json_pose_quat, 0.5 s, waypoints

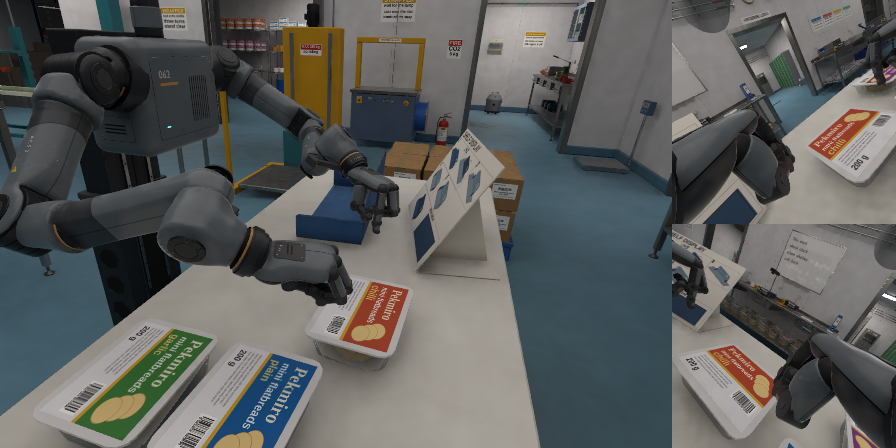R 614 -366 139, 26 31 -91, 90 26 34, 0, tips 28 41 82, 24 48 123, 6 44 75, -13 41 67. L 631 -98 140, 23 -33 -92, -88 34 -34, 0, tips 26 -42 81, 23 -46 123, 6 -44 75, -13 -40 67. Base. Camera 755 -820 476, -26 87 -42, 95 30 3
{"right": {"position": [0.614, -0.366, 0.139], "rotation": [0.014, 0.574, 0.792, 0.207], "gripper": 0.000, "thumb": [0.028, 0.041, 0.082], "index": [0.024, 0.048, 0.123], "middle": [0.006, 0.044, 0.075], "ring": [-0.013, 0.041, 0.067]}, "left": {"position": [0.631, -0.098, 0.140], "rotation": [0.008, -0.537, 0.819, -0.205], "gripper": 0.000, "thumb": [0.026, -0.042, 0.081], "index": [0.023, -0.046, 0.123], "middle": [0.006, -0.044, 0.075], "ring": [-0.013, -0.040, 0.067]}, "base": [0.000, 0.000, 0.000]}

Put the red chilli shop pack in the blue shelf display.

{"right": {"position": [0.627, -0.397, 0.125], "rotation": [0.017, 0.588, 0.772, 0.240], "thumb": [0.025, 0.043, 0.081], "index": [0.024, 0.047, 0.123], "ring": [-0.013, 0.040, 0.067]}, "left": {"position": [0.646, -0.142, 0.127], "rotation": [0.011, -0.546, 0.802, -0.241], "thumb": [0.026, -0.043, 0.079], "index": [0.023, -0.048, 0.124], "middle": [0.006, -0.044, 0.074]}}
